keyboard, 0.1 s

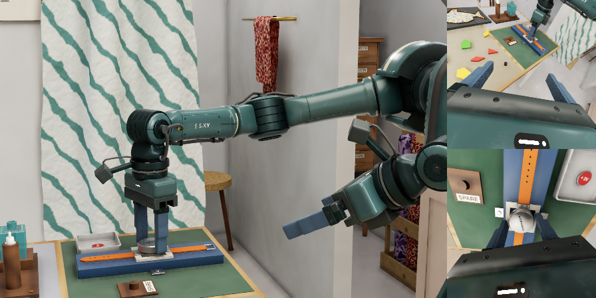R -134 390 1156, -1 100 -1, -59 0 81, 57. L 125 272 912, -71 48 52, 56 -8 83, 110. Base. Camera 433, 0 19 98, 100 1 0

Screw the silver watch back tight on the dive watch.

R> f1 q11
